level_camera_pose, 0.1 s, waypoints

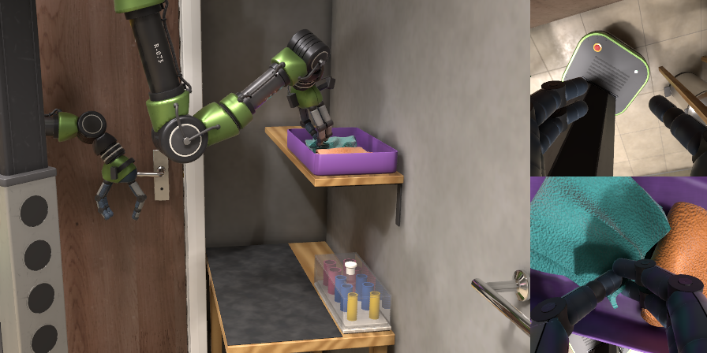R 133 311 1628, 33 93 13, 52 -7 -85, 0, tips 0 -6 143, 12 4 144, -12 7 146. L -371 526 1704, 0 100 0, 98 0 -18, 56, tips 0 37 145, 12 -36 147, -12 -36 146. Base. Camera 1480, 0 24 97, 100 0 0
R533578657533593513552493415000t500500500i500500500m500500500 L407631676500600500598500482056t500500500i500500500m500500500 B500500500

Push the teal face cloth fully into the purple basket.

R534578656533593513553493416001t500506497i500498499m500492497 L407631676501600500598499482056i500499500
